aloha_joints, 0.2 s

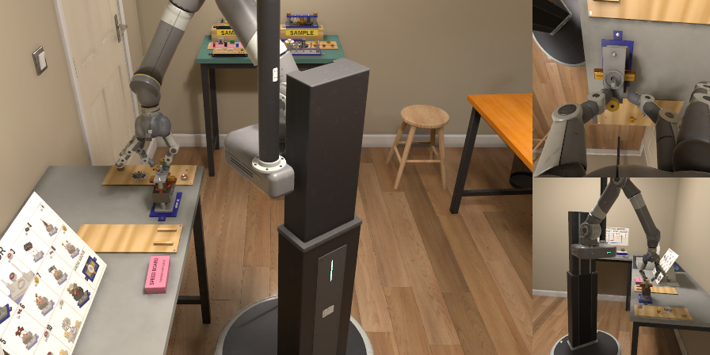R joints -25 30 14 122 -23 34 -13, 411 271 982, 0 0 -100, 59 81 0, 26, tips 0 -28 177, 30 120 161, 0 21 178, -30 122 160. Torso joints 879. Base. Camera -1010 835 1863, 69 -49 -54, -58 -82 -1
[-0.438, 0.516, 0.247, 2.138, -0.398, 0.600, -0.226, 0.17, 0.000, -0.028, 0.177, 0.030, 0.120, 0.161, 0.000, 0.021, 0.178, -0.030, 0.122, 0.160, 0.879, 0.000, 0.000, 0.000]

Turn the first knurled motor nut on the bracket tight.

[-0.407, 0.472, 0.251, 2.223, -0.384, 0.546, -0.230, 0.12, 0.000, -0.020, 0.175, 0.030, 0.125, 0.157, 0.000, 0.021, 0.179, -0.030, 0.125, 0.157, 0.879, 0.000, 0.000, 0.000]
